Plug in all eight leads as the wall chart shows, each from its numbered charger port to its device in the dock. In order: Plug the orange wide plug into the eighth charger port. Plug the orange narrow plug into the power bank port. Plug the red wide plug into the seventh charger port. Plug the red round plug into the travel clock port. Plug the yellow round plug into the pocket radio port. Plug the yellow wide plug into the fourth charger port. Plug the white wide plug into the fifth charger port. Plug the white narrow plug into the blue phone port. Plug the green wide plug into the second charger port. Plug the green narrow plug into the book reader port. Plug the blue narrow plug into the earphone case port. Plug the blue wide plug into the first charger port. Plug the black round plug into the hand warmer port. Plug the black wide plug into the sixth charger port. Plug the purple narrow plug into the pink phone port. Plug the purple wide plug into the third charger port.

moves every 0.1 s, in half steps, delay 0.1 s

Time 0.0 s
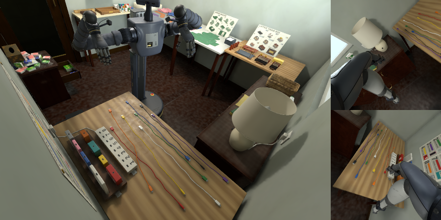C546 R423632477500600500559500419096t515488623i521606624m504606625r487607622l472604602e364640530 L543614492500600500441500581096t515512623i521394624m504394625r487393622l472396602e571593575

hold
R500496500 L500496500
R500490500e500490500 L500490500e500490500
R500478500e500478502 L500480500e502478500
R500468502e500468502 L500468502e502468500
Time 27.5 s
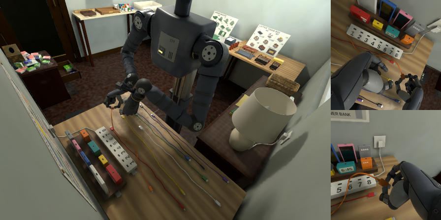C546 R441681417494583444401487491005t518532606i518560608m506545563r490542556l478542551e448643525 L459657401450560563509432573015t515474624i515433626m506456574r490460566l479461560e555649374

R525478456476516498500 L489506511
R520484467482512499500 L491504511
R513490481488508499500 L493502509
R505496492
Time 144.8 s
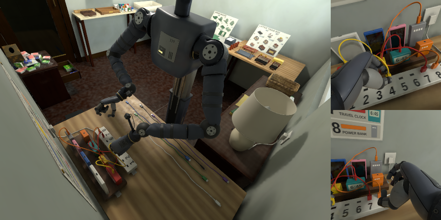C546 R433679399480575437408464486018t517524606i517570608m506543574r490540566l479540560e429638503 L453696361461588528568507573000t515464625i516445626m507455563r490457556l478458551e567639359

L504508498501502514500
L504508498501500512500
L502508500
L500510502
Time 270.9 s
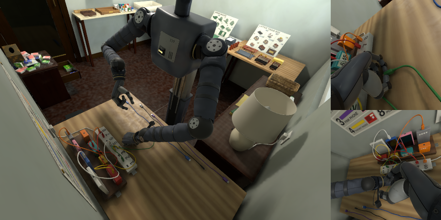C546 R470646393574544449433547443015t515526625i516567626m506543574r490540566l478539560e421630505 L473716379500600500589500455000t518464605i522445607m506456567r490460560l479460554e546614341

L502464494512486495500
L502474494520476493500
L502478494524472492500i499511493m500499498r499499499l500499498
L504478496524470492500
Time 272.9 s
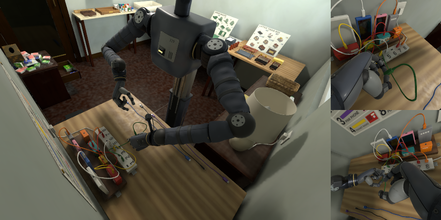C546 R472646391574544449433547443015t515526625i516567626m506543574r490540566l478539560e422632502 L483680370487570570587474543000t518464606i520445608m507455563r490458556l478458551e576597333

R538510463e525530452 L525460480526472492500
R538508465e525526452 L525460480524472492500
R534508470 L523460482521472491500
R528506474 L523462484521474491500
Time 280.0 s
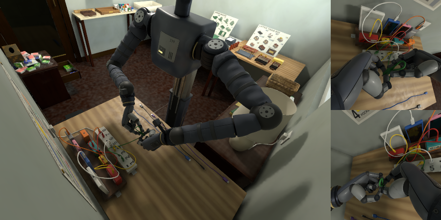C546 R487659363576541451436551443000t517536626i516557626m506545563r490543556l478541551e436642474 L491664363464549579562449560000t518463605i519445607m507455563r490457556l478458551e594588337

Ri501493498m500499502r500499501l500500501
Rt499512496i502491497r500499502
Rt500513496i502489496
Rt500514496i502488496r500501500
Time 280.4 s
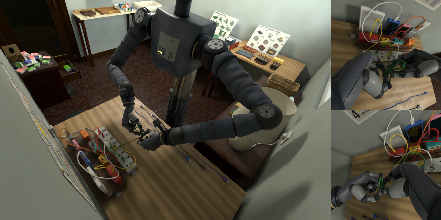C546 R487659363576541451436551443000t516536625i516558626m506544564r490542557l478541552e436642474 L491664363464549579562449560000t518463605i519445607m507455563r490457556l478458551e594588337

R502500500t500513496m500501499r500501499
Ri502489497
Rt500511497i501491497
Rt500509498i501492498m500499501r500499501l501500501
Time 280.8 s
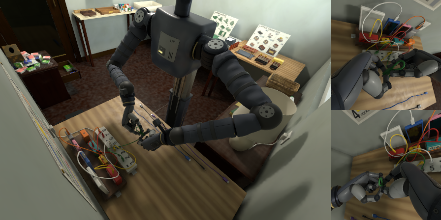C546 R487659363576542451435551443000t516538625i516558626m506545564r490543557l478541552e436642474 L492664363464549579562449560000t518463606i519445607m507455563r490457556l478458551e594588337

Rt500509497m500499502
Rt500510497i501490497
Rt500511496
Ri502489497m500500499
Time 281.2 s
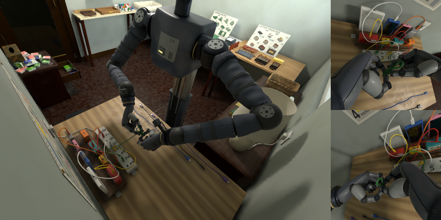C546 R487659363576542451435551443000t516538625i516558626m507544565r490542558l479541553e436642474 L492664363464549579562449560000t518463606i519445607m507455563r490457556l478458551e594588337

Rr500500499l500500499
Ri502489496
Rt500512496m500501499r500501499
Ri501488496 Lt500492497i503511493
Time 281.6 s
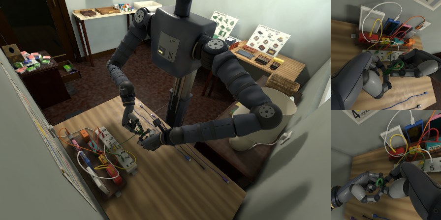C546 R487659363576542451435551443000t515538625i516557626m507544564r490542557l478541552e436642474 L492664363464549579562449560000t518464606i519445607m507455563r490457556l478458551e594588337

Rt501514496i502488496r499501499 Lt500496498i501505497
Rm500500499 Lt500501500i500499500
Rl500501499 Lt500502500i500498500
Ri502487495r500500499 Lt500502499i499497500
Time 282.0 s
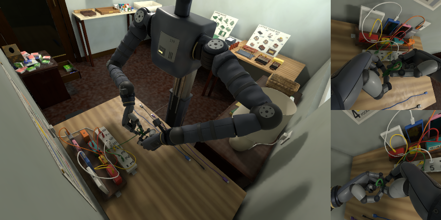C546 R487659363576542451435551443000t515539625i516557626m507545563r489543556l478541552e436642474 L492664363464549579562449560001t518466607i519444607m507455563r490457556l478458551e594588337

Lt500503500i499496500
Rt501510497i501490497 Lt500508500i499490500m500501504r500501502l500501501
R500500500t501508498i501492498 Lt500508500m500501506r500502506l501502505
Rt501506498i501493498m500499502r500499502l501499502 Lt499505500i499494500m500500506r500501505l500501504
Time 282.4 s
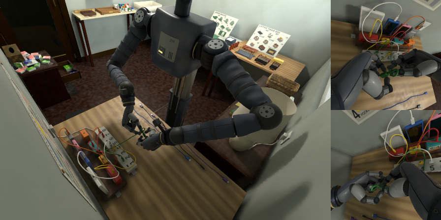C546 R487659363576541451436551443000t515541625i516556626m507545563r490543556l478542551e436642474 L491664363464549579562449560011t518472606i518436607m507456565r490458557l478459551e594588337

Rt501507498m500499503 Lt500501500m500500506r500501503l501501506
Rr500499503l501499502 Lt500499500m500500505r500500502
Rm500500502 Lm500500504r500500502l501501504
Rl500499501 Lr500500502l500500502
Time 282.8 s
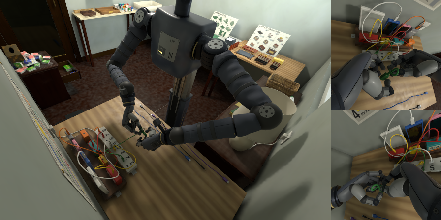C546 R487659363576541451436551443000t515540625i516556626m507544566r490542559l479541553e436642474 L492664363464549579562449560015t517474606i517432607m507456573r490459562l479461558e594588337

R488496503 L513510489r500500502
R470492506 L530522472r500500502
R464490498501498508500 L532524462492496497500
R469490486503494518500 L517516461482490493500r500501501
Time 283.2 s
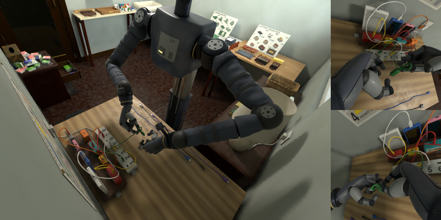C546 R483658364576542451435551443000t515540625i516556626m507544566r490542559l478540554e434641475 L496667359464550579562449560014t517474606i517432607m507456574r490459565l479461559e596589338

R472492472504492528500 L507508457475486492500r500501501
R470494464504492534500 L503506454473486492500
R467494458506492536500e484462445 L503506452471486492500e500490500
R465494454506492536500e486460443 L503508450471486492500
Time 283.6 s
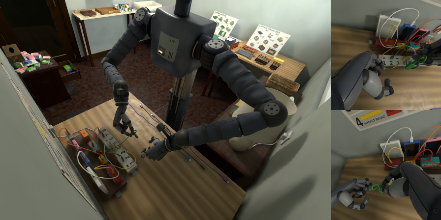C546 R476657357568558456429538441000t515540625i516556626m507544567r490542559l478540554e430636468 L497670350461565565552458574014t517474606i517432607m507456574r490460566l479461559e597586338

R465494454504494536500e490462445 L500508446471484492500
R465496454504494536500 L500508446471484492500
R460498446504492534500 L500506446471484492500
R454504439504492532500 L501508448473484492500
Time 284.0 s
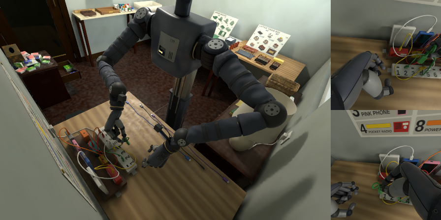C546 R468657347553576462425521438000t515540625i516556626m507544567r490542559l478540554e428628456 L498672338459579546541472587014t517474606i517432607m507456574r490460566l479461559e598587338

R447508431504494530500t501509497i501491497 L501510448473484492500
R441512426504494530500t501510497i502490497m500500499r500500499l501501499e514458439 L501510448471486490500
R445516431504494526500t501511496i502489496m500500498r500501498e518462445 L501508450471486490500
R452516445501496518500t501512496i502488496l500501498e519472455 L499506454476486494500
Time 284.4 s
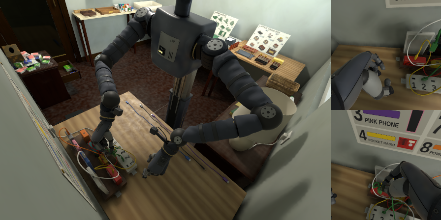C546 R456659333537587467425507434000t515540625i516556626m507544566r490542559l478541553e431620444 L498674326461589524530487595014t517474606i517432607m507456574r490460566l479461559e596590338

R461518458501500510500t501513495i502487495m500501498r500501498 L500506464480488495500
R464518466500500506500m500501498 L500504476486492495500
R477514479498500504500 L499502486492496497500
R489506491
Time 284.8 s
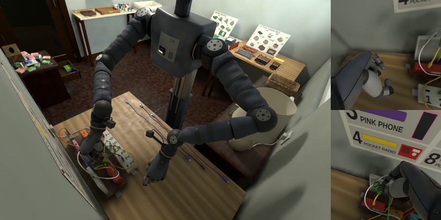C546 R448663324531590469426502433000t515540625i516555626m507545563r490543557l478541551e435615436 L498676318464593510522498597014t517474606i517432607m507456574r490460566l479461559e593593337

Rt501513496i502488496
Rt501509497i501492497
Rt501507498i501494498m500499501r500500501
Rm500499502l501500501
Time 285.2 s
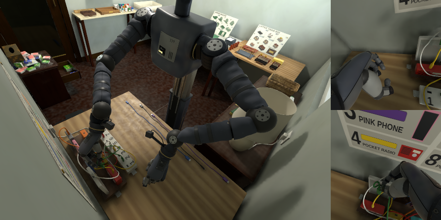C546 R448664323531589468426501433000t515540625i516556626m507545563r490543557l478541551e436615435 L498676317464593509522499598014t517474606i517432607m507456574r490460566l479461559e592593337

Ri501493498m500499503r500499502l501499502
hold
Le509516507
Rm500500501r500500501l500500501 Le515528513
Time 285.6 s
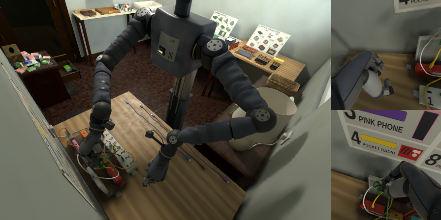C546 R448664323531589468426501433000t515540625i516556626m507544566r490542559l479540553e436615435 L498676317464593509522499598014t517474606i517432607m507456574r490460566l479461559e592593337

Le517530515
Le515528515
Le513530515
Le513532517
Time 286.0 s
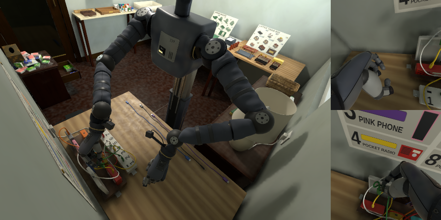C546 R448664323531589468426501433000t515540625i516556626m507544567r490542560l478540554e436615435 L498676317464593509522499598014t517474606i517432607m507456574r490460566l479461559e595599340

Le511532517
Le509530517
Le509534519
Le509536521
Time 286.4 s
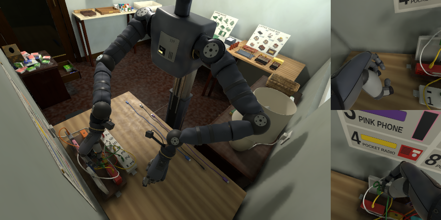C546 R448664323531589468426501433000t515540625i516556626m507544567r490542560l478540554e436615435 L498676318464593509522499597014t517474606i517432607m507456574r490460566l479461559e598605344

Le510538523
Le508540526
Le506540528
Le504540530
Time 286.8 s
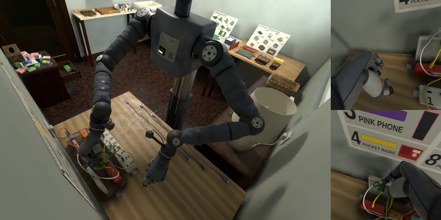C546 R448664323531589468426501433000t515540625i516556626m507544567r490542560l478540554e436615435 L498676318464593509522499597014t517474606i517432607m507456574r490460566l479461559e600613349

hold
hold
hold
hold
Lt500501502i500498503
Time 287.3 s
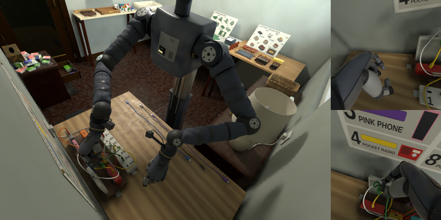C546 R448664323531589468426501433000t515540625i516556626m507544567r490542560l478540554e436615435 L498676317464593509522499598014t517474606i517432607m507456574r490460566l479461559e600618352

Lt500507510i498490512
Lt502521517i498476517
Lt499530514i498469511
Lt500529506i500476503
Lt498516500
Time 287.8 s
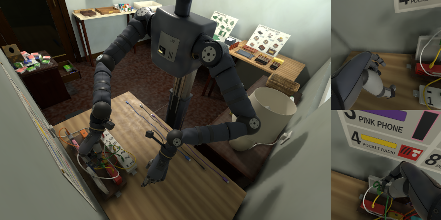C546 R448664323531589468426501433000t515540625i516556626m507544567r490542560l478540554e436615435 L498676318464593509522499598048t518495623i515406625m506456574r490460566l479461559e600618352

Lt498507499i501496499
Lt498503499
hold
R500500502 Lt500494501i500502501
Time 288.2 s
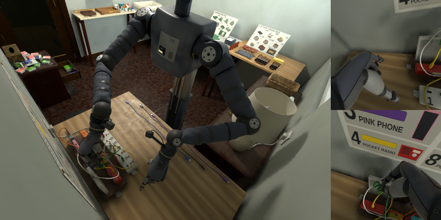C546 R448664323531589468426501433000t515540625i516556626m507544567r490542560l478540554e436615435 L498676318464593509522499598070t516512623i515396624m506456574r490460566l479461559e600618352

R505498508498498500500 Lt500485502i500510501
R507494516494494500500 Lt500484501i500512501
R509492521490492501500 Lt499488500i499511500
R512492525490492501500 Lt499490500i499510500
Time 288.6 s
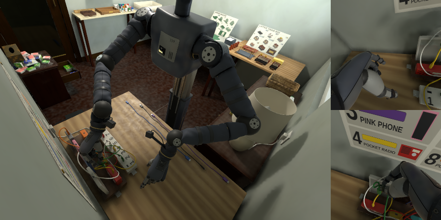C546 R448663324531589466427500431000t515540625i516556626m507544567r490542560l478540554e435616437 L498676317464593509522499598052t516499625i515407626m506456574r490460566l479461559e600618352

R512492525490492501500 L492486505500508504500t500487500i500510500
R510490523490492501500 L482472507501518508500t500488500i500510500
R512492523490492501500 L472458508503524512500t500490500i500510500
R512490523490490501500 L467452510505528512500t500491500i500512500
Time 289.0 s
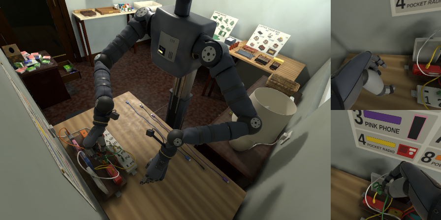C546 R451661329533586462431494428000t515540625i516556626m507544567r490542560l478540554e430619444 L496673318462592512528500596031t515484625i515419626m506456574r490460566l479461559e601616351

R512490523490490501500 L465450512505532514500t500501499i500504499
R510492523490492501500e482506529 L461454515505532514500t501492498i501511498m500500499r500500499l500500499
R512492523490492501500 L453456521505530514500t500497500i500504500m500500501r500500501l501500500
R512490523490492501500 L442456528505530516500t501493499i501507499m500500499r500500499l500500499
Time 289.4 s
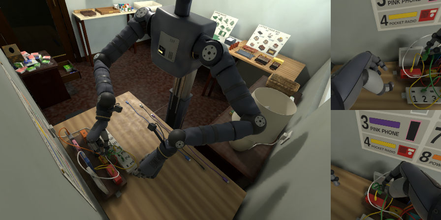C546 R453659334535584458436488424000t515540625i516556626m507544567r490542560l478540554e427622450 L489663321457587523549500587020t515478624i515430625m507456574r490460566l479461559e600611348

R512492523490492501500 L432462536505530516500t500502501i500499501m500500501r500500501l500500501
R512492523490492499500 L427468543503530514500t500498500i500503500
R509492521492492499500 L436476538503524510500t500491498i501510497m500500498r500499498l500500498
R507494518492494501500 L452482529503518508500t499500500i499498500m499500500r500499500l501500500
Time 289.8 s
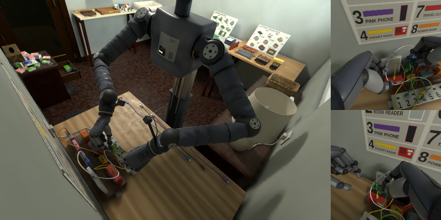C546 R456657339537580453441482422000t515540625i516556626m507544567r490542560l478540554e424624457 L475655329455582536566504575014t515474624i516434625m507456574r490460566l479461560e592613344

R505496512 L475490516i499494501r500500501
R504498506498498500500 L492496507500504502500l500500501
hold
hold
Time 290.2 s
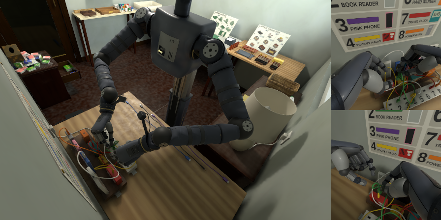C546 R457656342538579452443479421000t515540625i516556626m507544567r490542560l478540554e424625460 L468652333455580540572506569014t515474624i515433625m506456574r490460566l479461560e587615343

hold
R498500500 L494510504499506508500
L489520511497512516500
L489526513497514518500
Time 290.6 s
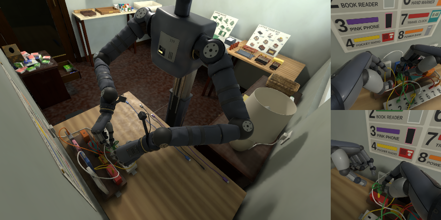C546 R457656342539579452443479420000t515540625i516556626m507544567r490542560l478540554e423625460 L468653333454579541574508567014t515474624i515433625m506456574r490460566l479461559e587615344

L491524513497512518500
L487522515497508512500
L485520517
L489512513
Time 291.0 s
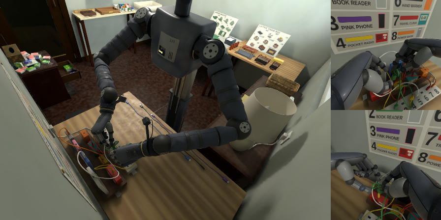C546 R457656341538579452443479420000t515540625i516556626m507544567r490542560l478540554e423625460 L465658336449574543578518560014t515474624i515433625m506456574r490460566l478461559e586618345

hold
L500500502
hold
hold
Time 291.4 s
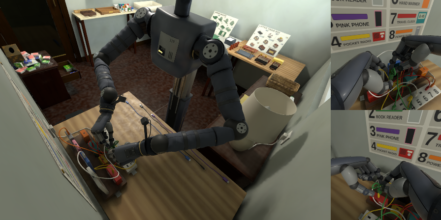C546 R457656342539579452443479420000t515540625i516556626m507544567r490542560l478540554e423625460 L463659338449574543578519560014t515474624i515433625m506456574r490460566l479461559e585619346

hold
L496502504t500495500i500505500
L493506509500502502500
L491508511t500495500i500505500
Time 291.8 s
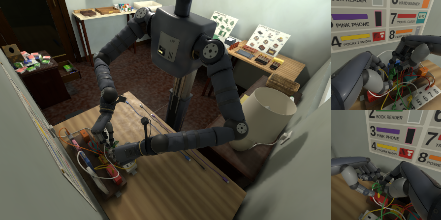C546 R457656342539579452443479420000t515540625i516556626m507544567r490542560l478540554e423625460 L463660338449574543578519560013t515473624i515434625m506456574r490460566l478461559e585620346

L493508509498502502500t500496500i500505500
Lt500497500i500505500
Lt500496500i500501500
Rt501508498 Lt500496500
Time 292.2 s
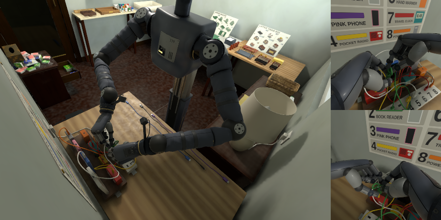C546 R457656342539579452443479420000t515540625i516555626m507544567r490542560l478540554e423625460 L462661339448574543578520559004t515467624i515439626m506456574r490460566l478461559e584621346

Rt501509497i501492497r500500499 Lt500496500i500499499
Ri501493498m500500499l500500499 Lt500496500
Rt501508498i501494498 Lt500496500
Rl501500500 Lt500496500
